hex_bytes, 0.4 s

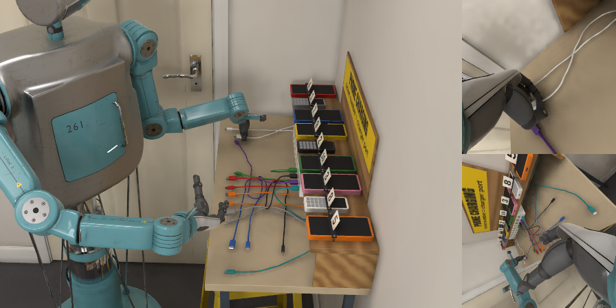R -47 871 1112, 8 -21 98, 58 80 12, 96, tips 15 -12 123, 21 106 124, 4 106 125. L 55 1075 1689, 7 100 0, -3 0 -100, 0, tips 17 -37 106, 20 -52 108, 7 -44 67. Base. Camera 1072, 0 56 83, 100 0 0

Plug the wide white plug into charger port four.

8008008008008008000008008008008008008008008008007FA802809800800800FE78008008007FE7F380680080080E800800800
